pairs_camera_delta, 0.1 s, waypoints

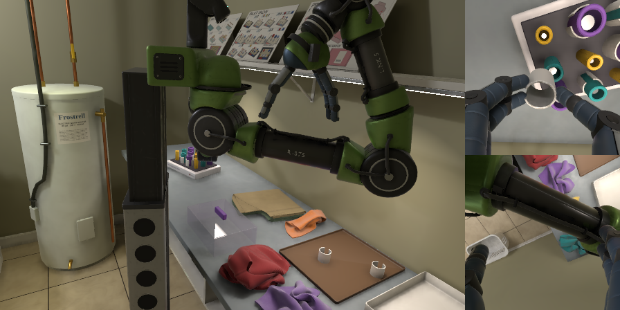R 138 -88 631, -6 95 32, 99 1 15, 126, tips 0 -75 146, 12 74 147, -12 74 147. L -166 -35 1883, -4 95 31, -43 -29 85, 30, tips 0 22 144, 12 -24 146, -12 -25 146. Base. Camera 1590, 5 -95 -32

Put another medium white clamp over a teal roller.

R: position x=+0 y=+0 z=-1 | L: position x=-14 y=-4 z=+16 rotation rx=+0.5 ry=+0.1 rz=+0.2 grip=-14 thumb thumb_x=+0 thumb_y=-10 thumb_z=-3 index index_x=+0 index_y=+8 index_z=-2 middle middle_x=+0 middle_y=+9 middle_z=-2 | base forward=+0 left=+0 turn_left=+0.0
